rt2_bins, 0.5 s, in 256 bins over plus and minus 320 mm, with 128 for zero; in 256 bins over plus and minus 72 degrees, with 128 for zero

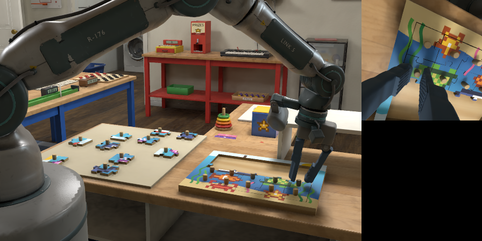R 548 -414 46, -3 16 -99, -18 97 16, 19. Base. Camera -434 -660 461, 83 49 -27, 50 -86 0

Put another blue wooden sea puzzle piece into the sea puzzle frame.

0 129 163 134 128 128 128 202 128 128 128
